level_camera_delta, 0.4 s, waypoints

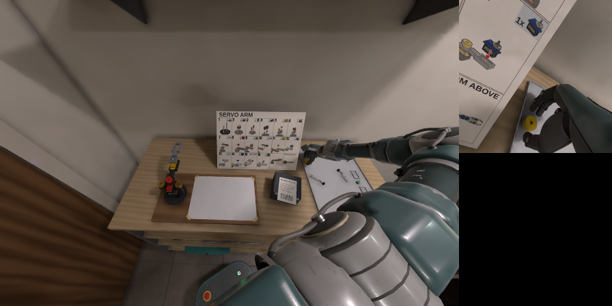R 422 663 507, -1 100 -1, 20 1 98, 36, tips 15 21 125, 24 72 125, 6 72 126, -10 40 66, -22 39 60. Base. Head -29 50. Camera 693, 0 77 64, 100 0 0

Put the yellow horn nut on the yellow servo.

R501505500500500500493t500507500i500494500m500494500r500500500l500500500 B500500500 E500500
